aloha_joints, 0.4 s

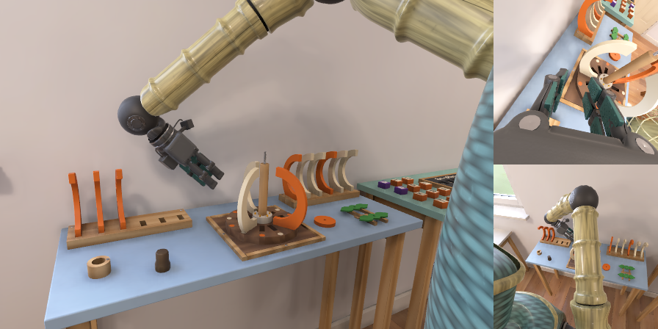R joints 125 -4 35 84 -60 -91 145, 769 -49 128, -7 -72 -69, -99 0 11, 39. Torso joints 512. Camera 106 321 348, 78 -58 -24, -59 -81 3
[2.176, -0.074, 0.615, 1.468, -1.040, -1.588, 2.527, 0.35, 0.512]

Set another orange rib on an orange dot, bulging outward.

[2.117, 0.038, 0.903, 1.326, -1.020, -1.532, 1.797, 0.23, 0.511]
